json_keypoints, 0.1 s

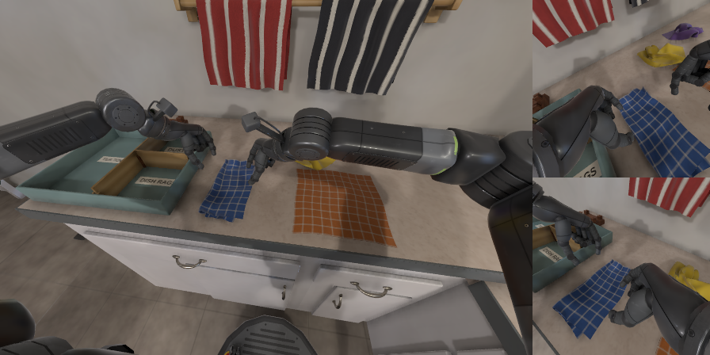R 443 107 105, -13 45 -88, 96 29 1, 33, tips 15 13 124, 15 79 125, 6 43 75, -10 40 66, -21 39 59. L 486 249 106, -7 -35 -93, -98 20 0, 34, tips 15 -13 125, 15 -79 126, 6 -43 75, -10 -40 66, -22 -39 60. Base. Head 8 42. Camera 92 14 431, 71 10 -69, 14 -99 0
{"right": {"points": [459.0, 53.0, 211.1, 417.9, 99.4, 104.9, 469.0, 114.9, 105.4], "thumb": [15.0, 12.8, 124.3], "index": [15.3, 79.2, 125.3], "middle": [6.0, 43.2, 74.5], "ring": [-9.9, 40.3, 65.7], "little": [-21.1, 39.2, 59.2]}, "left": {"points": [494.2, 291.2, 218.2, 459.9, 254.5, 106.0, 512.4, 243.9, 106.2], "thumb": [14.9, -12.9, 124.6], "index": [15.3, -79.3, 125.5], "middle": [6.1, -43.5, 74.8], "ring": [-9.9, -40.2, 65.9], "little": [-21.6, -38.9, 60.0]}, "base": [0.0, 0.0, 0.000], "head": [0.139, 0.732]}

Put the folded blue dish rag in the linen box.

{"right": {"points": [470.8, 54.2, 193.0, 437.1, 111.0, 89.5, 488.9, 118.6, 90.1], "thumb": [15.1, 14.2, 124.3], "index": [15.3, 79.8, 125.3], "middle": [6.0, 42.8, 74.2], "ring": [-9.9, 40.2, 66.1], "little": [-21.6, 39.0, 59.3]}, "left": {"points": [475.6, 291.4, 200.8, 447.5, 245.9, 90.1, 501.4, 244.3, 90.2], "thumb": [14.9, -13.2, 124.6], "index": [14.8, -79.5, 125.5], "middle": [6.4, -43.2, 74.2], "ring": [-9.9, -40.3, 66.0], "little": [-20.6, -38.9, 59.1]}}
